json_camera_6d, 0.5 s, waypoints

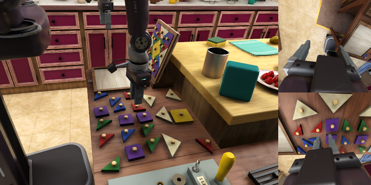R -11 21 732, -6 83 56, 42 53 -74, 26. L -188 -382 1109, -4 83 56, 42 52 -75, 94. Base. Camera 502, 5 -83 -55
{"right": {"position": [-0.011, 0.021, 0.732], "rotation": [0.906, -0.188, 0.378, 0.418, 0.525, -0.741], "gripper": 0.026}, "left": {"position": [-0.188, -0.382, 1.109], "rotation": [0.907, -0.204, 0.367, 0.418, 0.519, -0.746], "gripper": 0.094}, "base": [0.000, 0.000, 0.000]}

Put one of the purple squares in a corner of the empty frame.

{"right": {"position": [0.019, 0.052, 0.724], "rotation": [0.906, -0.193, 0.376, 0.419, 0.520, -0.744], "gripper": 0.026}, "left": {"position": [-0.188, -0.382, 1.108], "rotation": [0.907, -0.203, 0.368, 0.418, 0.518, -0.746], "gripper": 0.094}, "base": [0.000, 0.000, 0.000]}
